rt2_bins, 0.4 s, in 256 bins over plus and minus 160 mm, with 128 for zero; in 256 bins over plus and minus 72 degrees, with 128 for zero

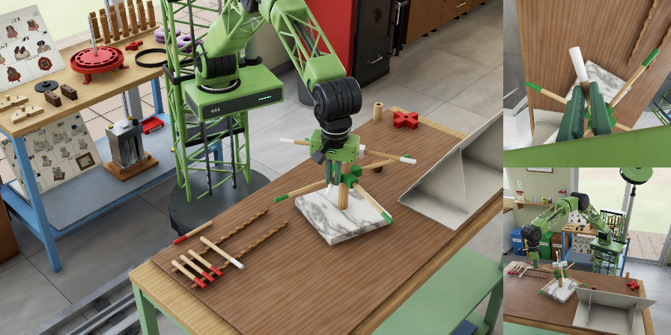R 1038 -70 1053, 0 0 -100, -69 -73 0, 11. Base. Camera 2073 -717 1972, -75 31 -58, 41 91 -4

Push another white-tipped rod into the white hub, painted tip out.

0 123 133 128 128 128 128 255 128 128 128
